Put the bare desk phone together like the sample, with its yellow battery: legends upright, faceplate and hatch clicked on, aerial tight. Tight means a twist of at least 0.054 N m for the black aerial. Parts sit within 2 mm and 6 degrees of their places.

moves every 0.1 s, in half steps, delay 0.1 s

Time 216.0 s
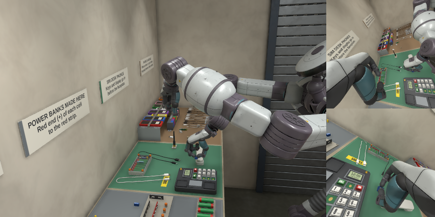C518 R537674563500600501408500540001t524542633i527571636m509556578e602599661 L506598525500600500532500405010t524463633i526420636m509445593e588584430

R480520404498484501500e468516430
R486520431498490501500e477516445
R493518453500494502500
R495508478500496502500
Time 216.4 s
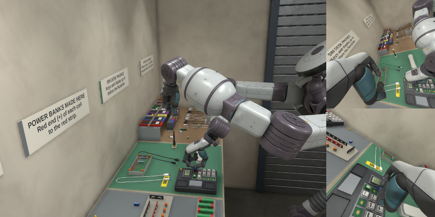C518 R533678543500600501405500530001t524542633i527571636m509556578e593602643 L505598525500600500532500405010t524463633i526420636m509445593e588584430

hold
R500500502
hold
R500502500498500500500
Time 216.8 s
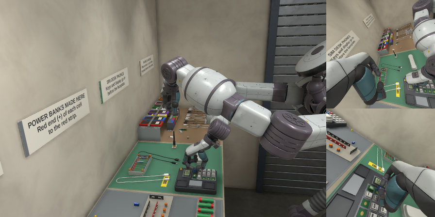C518 R533678542500600500404500529001t524542633i527571636m509556578e593602642 L506598525500600500532500405010t524463633i526420636m509445593e588584430

R498506501496500493500
R497512503495498486500
R497514503494498484500
R497514503494498484500
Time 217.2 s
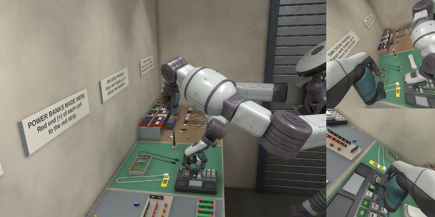C518 R532680542506600497404507528001t524542633i527571636m509556578e593604643 L506598525500600500532500405010t524463633i526420636m509445593e588584430

R498514501494498490500
R500512500
R502510500500500500500
R500508500e500496500
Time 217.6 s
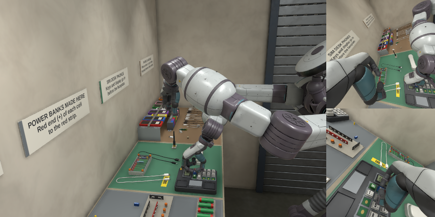C518 R532683542512599494405513527001t524542633i527571636m509556578e594607644 L505598525500600500532500405010t524463633i526420636m509445593e588584430

R500506500
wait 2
Rt500502499i500498499
Rt500501500i500499500
Rt500499500i500501500
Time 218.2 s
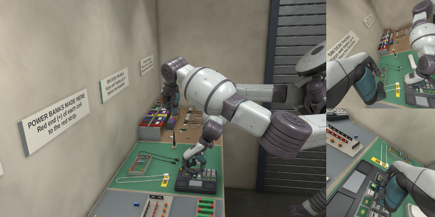C518 R533684542512599495405513527001t524542633i527571636m509556578e594607644 L505598525500600500532500405010t524463633i526420636m509445593e588584430

hold
Rt500498500i500502500
Rt500498500i500502500
Rt500497500i499504500
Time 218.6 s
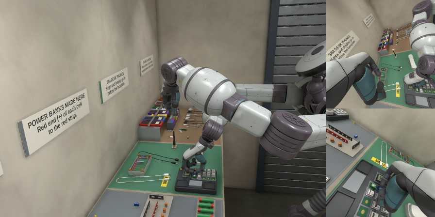C518 R533684542512599495405513527003t524541633i527572635m509556578e594607644 L506598525500600500532500405010t524463633i526420636m509445593e588584430

Rt500497500i499504500
Rt500497500i499504500
Rt500497500
R500494500t500499500
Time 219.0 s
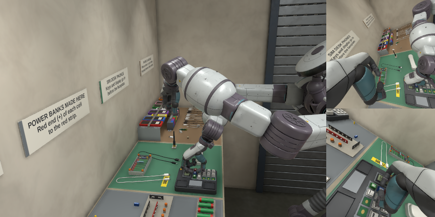C518 R533684542512599495405513527008t524537633i527575635m509556578e594607644 L506598525500600500532500405010t524463633i526420636m509445593e588584430

R500484500t500501500
R501472513t500502500i500500501
R504464532t500503500i500501500m500499504
R512466567i500499500m500499507e526476560
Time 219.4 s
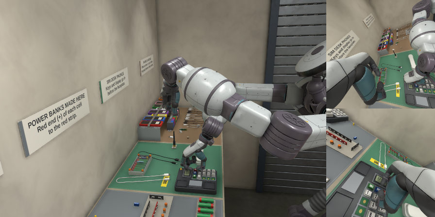C518 R533679544512599495405513527008t524538633i526576636m509556578e594605645 L505598525500600500532500405010t524463633i526420636m509445593e588584430

R520478604500500502500m500500507e545478594
R523486625501500502500m500500507e557484609
R523488631m500500507e566490609
R524486629502500500500m500499506e573488605
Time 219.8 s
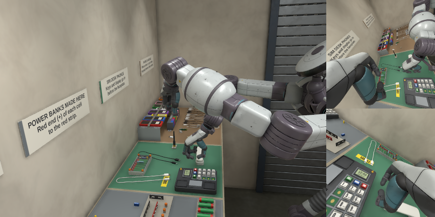C518 R537675567510599495404511527005t524540633i526576635m509555587e603601663 L506598525500600500532500405010t524463633i526420636m509445593e588584430

R524488628501500502500m500499504e580490602
R524494628e585494597
R524496629502504500500m500500501e587502590
R521494631501512502500e587498579
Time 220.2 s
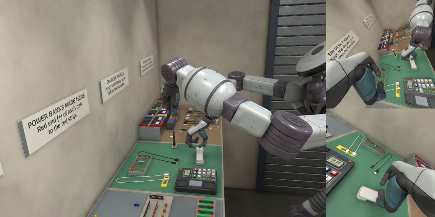C518 R543672599508600496404509528004t524540633i526576635m509554592e626599691 L505597525500600500532500405010t524463633i526420636m509445593e588584430

R525502632502526500500e582500568
R524498629502536500500e578500559
R524500628502538500500e576502552
R522502629504540501500e573502547
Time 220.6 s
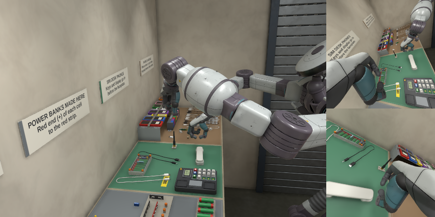C518 R548672624506600495412508546005t524540633i526576635m509554592e640599701 L506598525500600500532500405010t524463633i526420636m509445593e588584430

R523502631504540501500e567504537
R522500629504540501500e567504535
R522500629504540501500e563504530
R524504629504540501500e558504525
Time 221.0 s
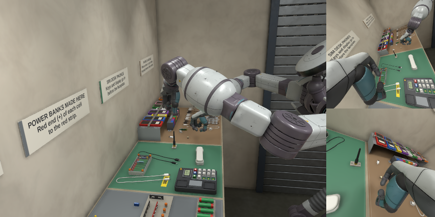C518 R554672652503600495429506571005t524540633i526576635m509554592e656600710 L505597525500600500532500405010t524463633i526420636m509445593e588584430

R524506629504540501500e556506522
R522506629506540501500e551504519
R524512629506540500500e544508515
R522516629504538499500e536508511
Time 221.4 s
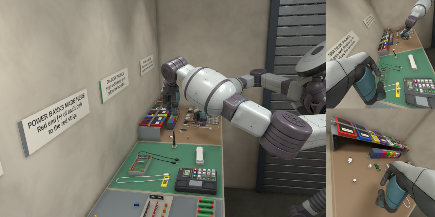C518 R559674681501600496454504589005t524540633i526576635m509554592e669601716 L506598525500600500532500405010t524463633i526420636m509445593e588584430

R522524627504538501500e534508511
R520530618506536501500e523512506
R518532603506532500500e514510503
R513528581504526501500
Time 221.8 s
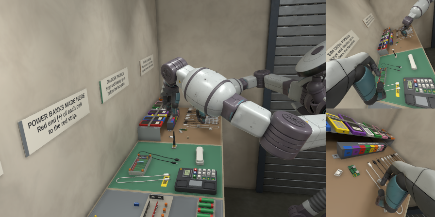C518 R564679708500600498480502598005t524540633i526576635m509554592e677604718 L505597525500600500532500405010t524463633i526420636m509445593e588584430

R512530559502518499500
R502514533502510500500
R501508513502504500500
hold
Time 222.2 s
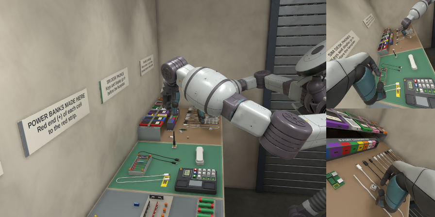C518 R566684719500600499492501600005t524540633i526576635m509554592e678605718 L505598525500600500532500405010t524463633i526420636m509445593e588584430

hold
hold
R481512503t500497500i499504500
R465524508502502500500
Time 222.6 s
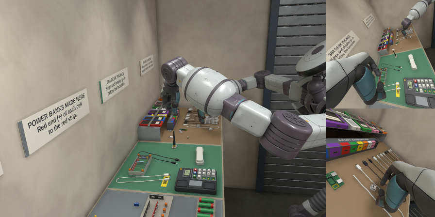C518 R565684719500600500492500600005t524540633i526576635m509554592e677606718 L506598525500600500532500405010t524463633i526420636m509445593e588584430

R472530505
R489528501i500501500
R500518500500500500500
R502512500
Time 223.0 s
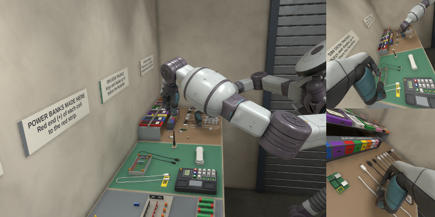C518 R561690720500600500493500600009t524537633i526580636m509554592e673607717 L505598525500600500532500405010t524463633i526420636m509445593e588584430

R502506500
hold
hold
hold
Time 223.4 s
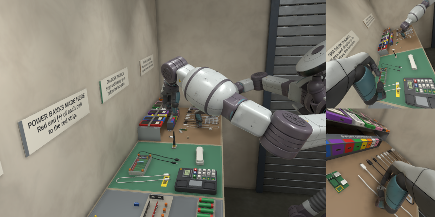C518 R562691720500600500493500600010t524537633i526580636m509554592e673608717 L505598525500600500532500405010t524463633i526420636m509445593e588584430

Rt500502500i500498500
Rt500505500i500495500
hold
Ri501495500
Rt500502500i501495500
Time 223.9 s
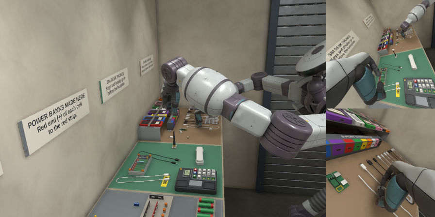C518 R562691720500600500493500600003t524541633i526575636m509554592e673608717 L506598525500600500532500405010t524463633i526420636m509445593e588584430

Rt500502500i501495500
Rt500503500i500495500
Rt500499500i500499500
Rt500501499i500498498
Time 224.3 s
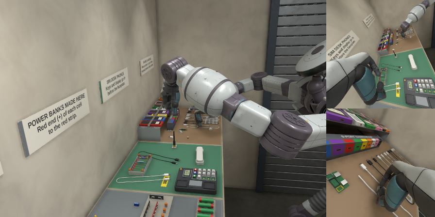C518 R562691720500600500493500600000t524542634i527571636m509554592e673608717 L505598525500600500532500405010t524463633i526420636m509445593e588584430

Rt501503498i501496497m500499496
Rt501504498
Rt501505498i501496498
Rm500500496
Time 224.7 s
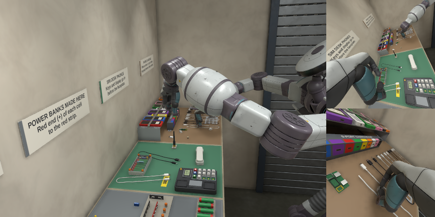C518 R562691720500600500493500600000t524542633i527571635m509554590e673608717 L505598525500600500532500405010t524463633i526420636m509445593e588584430

Rm500500496
Rm500500496
R500498500m500500496
R500488500
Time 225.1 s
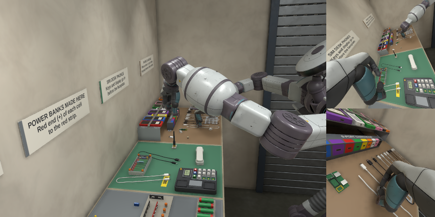C518 R562691720500600500493500600000t524542633i527571635m509554585e673608717 L505598525500600500532500405010t524463633i526420636m509445593e588584430

R499476496500498500500m500500496e500486500
R497464479500494500500
R497456456500488500500
R493456422500478500500m500501498
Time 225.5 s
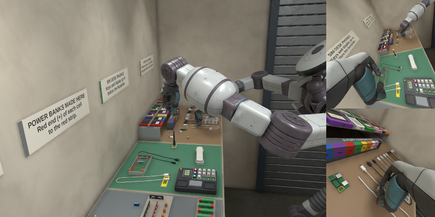C518 R561686718500600500491500600000t524542633i527571635m509554581e673606717 L505598525500600500532500405010t524463633i526420636m509445593e588583430

R490460392500470500500e490488498
R487468377500466498500e481484495
R488474373499464498500e471486491
R488482373498464500500e466490487
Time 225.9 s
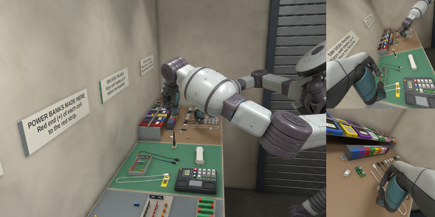C518 R559678697500600501470499595000t524542633i527571635m509555579e671603716 L506598525500600500532500405010t524463633i526420636m509445593e588584430

R488486373498466500500e462492486
R489492371498464500500e455494483
R489496371498464500500e450496479
R489498371498464500500e448496477
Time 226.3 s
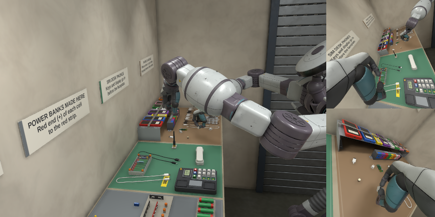C518 R556674669500600501446499584000t524542633i527571635m509555579e663601713 L506598525500600500532500405010t524463633i526420636m509445593e588584430

R489498371498464500500e441496471
R488498373498464500500e441496471
R491504372498464500500e435500463
R486498373498464500500e435496461
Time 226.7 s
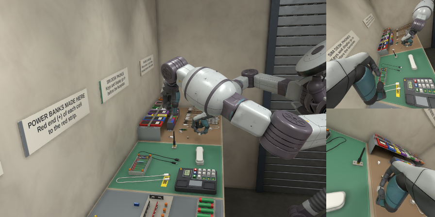C518 R553674637500600501423500564000t524542633i527571635m509555579e646600705 L506598525500600500532500405010t524463633i526420636m509445593e588584430

R487498371498464500500e432496456
R489502371498464500500e432498452
R488502373498466500500e434500451
R488498373498474501500e429500439
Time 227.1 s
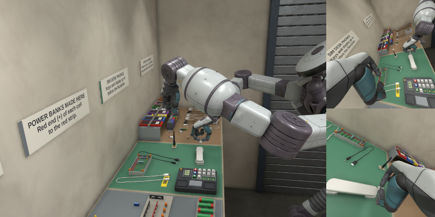C518 R550674609501600501409500540000t524542633i527571635m509555579e630599695 L505598525500600500532500405010t524463633i526420636m509445593e588584430

R488500373498484501500e421502427
R489502371498492500500e417504418
R489500371e418504408
R487498371e421502396
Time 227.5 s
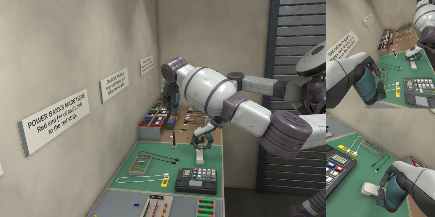C518 R547674581501600500405500530000t524542633i527571635m509555579e612600676 L506598525500600500532500405010t524463633i526420636m509445593e588584430

R489500371e428504393
R491504372e434508391
R492508376e443512391
R489512388e453514398
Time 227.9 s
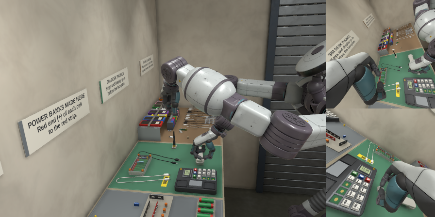C518 R545675553501600500405501530000t524542633i527571635m509555579e597601652 L506598525500600500532500405010t524463633i526420636m509445593e588584430

R491520405e464518411
R495522429e476518432
R497514452
R499506477
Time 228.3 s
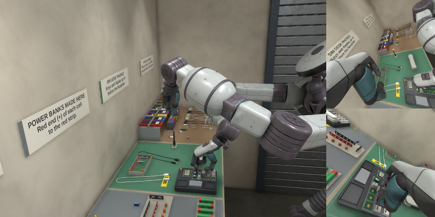C518 R543678534501600501405501531000t524542633i527571635m509555579e591605636 L505598525500600500532500405010t524463633i526420636m509445593e588584430

hold
R500500500
hold
R500502500501500502500
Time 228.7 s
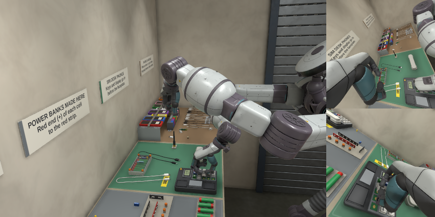C518 R542679533501600500405501531000t524542633i527571635m509555579e591605636 L506598525500600500532500405010t524463633i526420636m509445593e588584430

R501510502501500513500
R506516501501500521500
R506518501502500517500
R502514500
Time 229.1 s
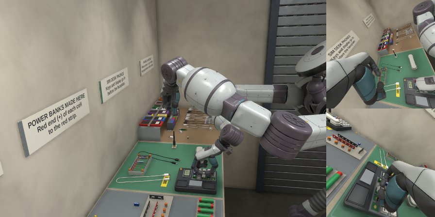C518 R543681533492600501405492531000t524542633i527571635m509555579e591606635 L505598525500600500532500405010t524463633i526420636m509445593e588584430

R500512500
R500508500
R500504500
hold
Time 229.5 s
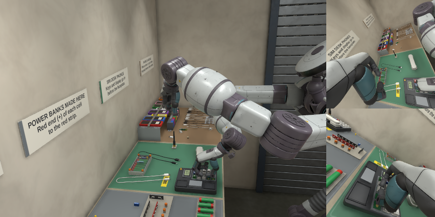C518 R543683533489599502405489531000t524542633i527571635m509555579e590608635 L505598525500600500532500405010t524463633i526420636m509445593e588584430

hold
Rt501503499i500498500
Rt500499500i500499500
Ri500501500
hold
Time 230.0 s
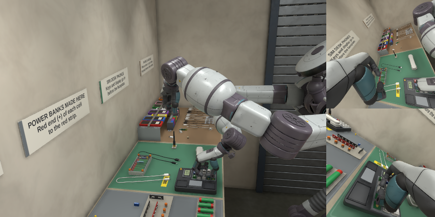C518 R543683533489599502405489531001t524542633i527570636m509555579e590608635 L506598525500600500532500405010t524463633i526420636m509445593e588584430

Rt500499500i500502500
Rt500498500i500503500
Ri499504500
Rt500499500i499504500
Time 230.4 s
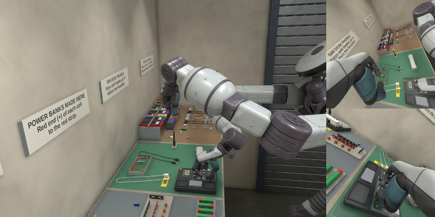C518 R543683533489599502405489531002t524541633i527572635m509555579e590608635 L506598525500600500532500405010t524463633i526420636m509445593e588584430

hold
Ri500502501
R500494500e500490500
R500484500e500484500
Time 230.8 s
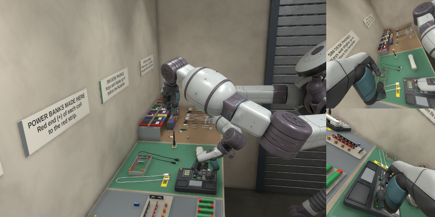C518 R543683533489599502405489531005t524539633i527575635m509555579e591607635 L506598525500600500532500405010t524463633i526420636m509445593e588584430

R501472511500494500500i500501500m500499503e506478524
R506464534500484500500m500500507e517472556
R513468565500470498500m500500507e535450593
R520480596499456498500t501501500m500500508e559446634
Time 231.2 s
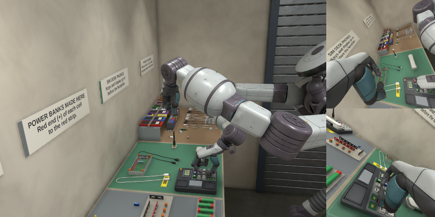C518 R543678536489599501404489525005t524539633i527576636m509554582e592603640 L505598525500600500532500405010t524463633i526420636m509445593e588584430

R521484614499448498500i500499500m500500507e582466660
R525490622499446496500t500501500m500500506e599480665
R524490619499444496500e609480649
R522488619499444496500e620474639
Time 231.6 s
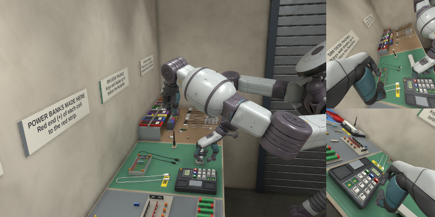C518 R548675558490600498401490489004t524540633i527576636m509554591e608595671 L506598525500600500532500405010t524463633i526420636m509445593e588584430

R524490621499444496500e621470619
R522494611499448496500e607470590 Le500500500
R518496593499456498500e587472563 Le500498500
R515498582500462498500
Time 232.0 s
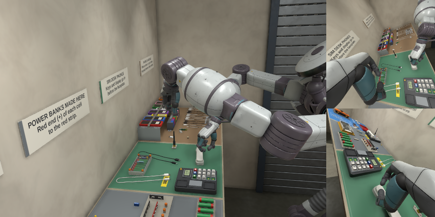C518 R554673583494600496414493450004t524540633i527576636m509554592e633589695 L506598525500600500532500405010t524463633i526420636m509445593e588584430

R513500580501464496500
R512498575500466498500
R511498573500466498500e553526536
R513500573501466496500e551558537
